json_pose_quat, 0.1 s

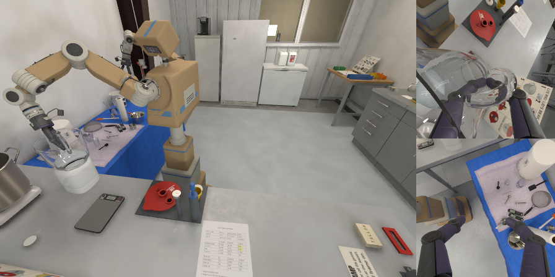R 493 -186 448, 12 37 -92, 95 -32 0, 75, tips 0 -46 146, 0 45 147. L 252 576 372, -48 9 -87, -63 65 42, 0, tips 0 7 146, 0 -8 146. Base. Camera -505 991 807, 22 -80 -56, -97 -26 -1
{"right": {"position": [0.493, -0.186, 0.448], "rotation": [0.116, -0.798, -0.570, -0.161], "gripper": 0.075, "thumb": [0.000, -0.046, 0.146], "index": [0.000, 0.045, 0.147]}, "left": {"position": [0.252, 0.576, 0.372], "rotation": [0.209, 0.393, -0.884, -0.146], "gripper": 0.000, "thumb": [0.000, 0.007, 0.146], "index": [0.000, -0.008, 0.146]}, "base": [0.000, 0.000, 0.000]}

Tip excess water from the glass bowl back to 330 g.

{"right": {"gripper": 0.074}, "left": {"position": [0.251, 0.577, 0.372], "rotation": [0.194, 0.394, -0.889, -0.129], "thumb": [0.000, -0.015, 0.133], "index": [0.000, 0.023, 0.125]}}
